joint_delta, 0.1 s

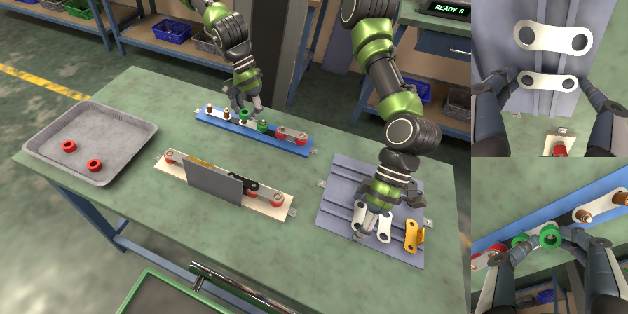R joints -41 -25 109 13 -46 160, 282 -23 907, 0 0 -100, -57 -82 0, 28, tips 0 -23 145, 12 22 146, -12 22 146. L joints 14 8 70 24 -45 141, 554 309 863, -2 0 -100, 97 -23 -2, 97, tips 0 58 145, 12 -57 147, -12 -57 147. Torso joints 816. Base. Camera 884 43 1439, -62 -9 -78, -18 98 2

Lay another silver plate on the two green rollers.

R501503481505515493485t500508498i500493498m500493498 L500500500500500500501t500499500i500500500m500500500 B500500500
